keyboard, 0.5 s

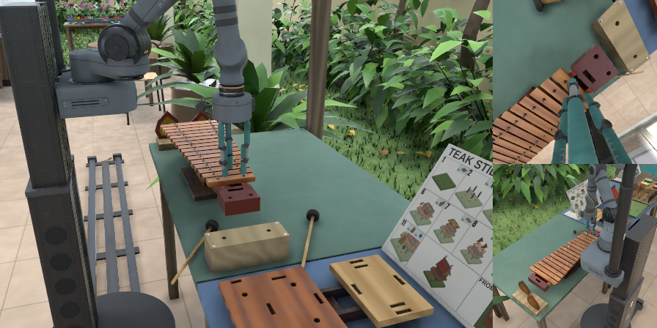R -37 455 1089, 0 100 0, 31 0 -95, 42. Base. Camera 614, 0 38 93, 100 0 0

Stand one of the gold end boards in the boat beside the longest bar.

> a40 r17 w94 x3
